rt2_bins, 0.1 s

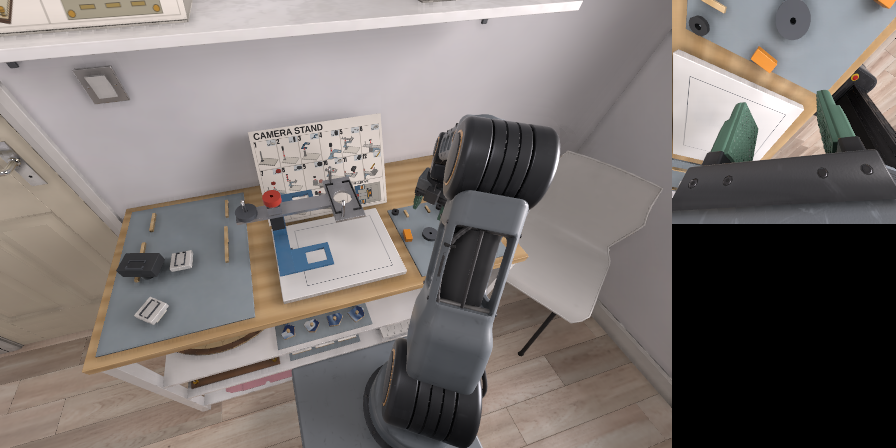R 470 -243 165, 0 2 -100, -77 -64 -1, 61. Base. Head -15 50. Camera 14 147 737, 62 -17 -77, -26 -97 0

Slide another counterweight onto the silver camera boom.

0 130 119 113 128 128 128 90 128 128 128 128 128
